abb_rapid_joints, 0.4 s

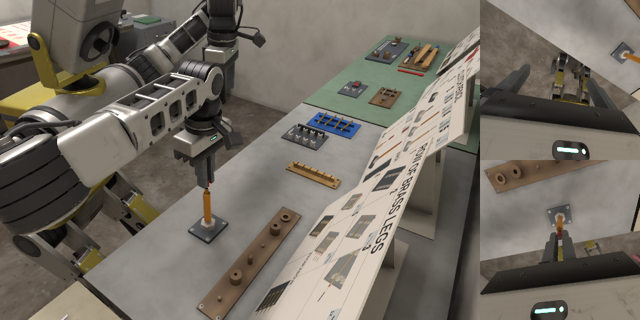R joints 119 30 -95 111 -63 90 -81, 354 -74 146, 0 0 -100, -33 -95 0, 10. L joints 133 50 -93 118 129 -103 72, 305 178 219, 0 0 -100, 0 -100 0, 110. Torso joints 260. Base. Camera 553 -541 562, -21 78 -59, 96 28 2
T_ROB_R: MoveAbsJ [119.3,30.1,-95.0,110.7,-63.0,90.5,-81.5], vmax, fine, tool0;
T_ROB_R: g_MoveTo 10.0;
T_ROB_L: MoveAbsJ [132.5,49.9,-93.1,118.0,128.6,-102.5,71.7], vmax, fine, tool0;
T_ROB_L: g_MoveTo 110.0;
Set_torso [260.0];
Set_base [0.0,0.0,0.0];

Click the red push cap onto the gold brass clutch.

T_ROB_R: MoveAbsJ [120.0,29.6,-96.1,110.6,-62.5,89.5,-81.8], vmax, fine, tool0;
T_ROB_R: g_MoveTo 0.2;
T_ROB_L: MoveAbsJ [132.6,49.9,-93.0,117.9,128.7,-102.6,71.7], vmax, fine, tool0;
Set_base [-0.1,0.0,0.0];
